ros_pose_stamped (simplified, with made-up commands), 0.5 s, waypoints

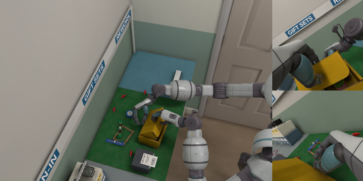R 844 121 75, -32 76 -57, 92 39 0, 4, tips 21 46 153, 30 70 155, 6 71 154. L 714 108 165, 52 3 -85, -85 -5 -52, 34, tips 22 -33 152, 30 -87 154, 6 -89 154. Camera 378 973 1686, 30 -53 -79, -90 -43 -5
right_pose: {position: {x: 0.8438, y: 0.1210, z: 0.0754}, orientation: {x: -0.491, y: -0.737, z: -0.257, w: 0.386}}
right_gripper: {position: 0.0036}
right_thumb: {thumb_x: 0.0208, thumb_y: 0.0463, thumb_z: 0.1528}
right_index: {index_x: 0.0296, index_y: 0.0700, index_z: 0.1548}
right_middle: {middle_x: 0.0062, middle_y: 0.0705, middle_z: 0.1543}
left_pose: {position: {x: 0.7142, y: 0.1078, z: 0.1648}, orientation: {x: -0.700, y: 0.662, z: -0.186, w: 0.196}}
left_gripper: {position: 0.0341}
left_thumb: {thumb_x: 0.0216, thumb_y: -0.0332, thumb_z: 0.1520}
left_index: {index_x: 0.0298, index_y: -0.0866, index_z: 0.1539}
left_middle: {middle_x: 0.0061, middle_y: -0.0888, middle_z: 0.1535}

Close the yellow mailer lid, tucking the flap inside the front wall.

right_pose: {position: {x: 0.8441, y: 0.1213, z: 0.0748}, orientation: {x: -0.491, y: -0.737, z: -0.257, w: 0.386}}
right_gripper: {position: 0.0046}
right_thumb: {thumb_x: 0.0213, thumb_y: 0.0448, thumb_z: 0.1532}
right_index: {index_x: 0.0296, index_y: 0.0699, index_z: 0.1538}
right_middle: {middle_x: 0.0062, middle_y: 0.0708, middle_z: 0.1549}
left_pose: {position: {x: 0.7046, y: 0.1067, z: 0.1397}, orientation: {x: -0.657, y: 0.624, z: -0.294, w: 0.305}}
left_gripper: {position: 0.0142}
left_thumb: {thumb_x: 0.0224, thumb_y: -0.0370, thumb_z: 0.1516}
left_index: {index_x: 0.0299, index_y: -0.0814, index_z: 0.1529}
left_middle: {middle_x: 0.0060, middle_y: -0.0858, middle_z: 0.1543}
